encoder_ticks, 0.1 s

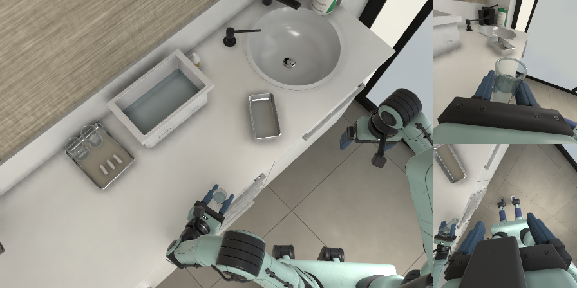R joints -46 22 4 60 -22 107 43, 297 14 317, 0 0 -100, 0 -100 0, 94. L joints 47 2 -29 134 71 83 20, 202 366 85, 83 -47 -31, -50 -87 0, 45. Torso joints 279. Camera -80 378 1343, 33 1 -94, 5 -100 1
1522,2296,2089,2733,1801,3263,2542,94,2578,2074,1722,3573,2854,2990,2280,45,279

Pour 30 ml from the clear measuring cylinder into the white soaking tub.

1523,2295,2090,2734,1801,3262,2542,94,2563,1962,1739,3563,2839,2962,2408,40,279
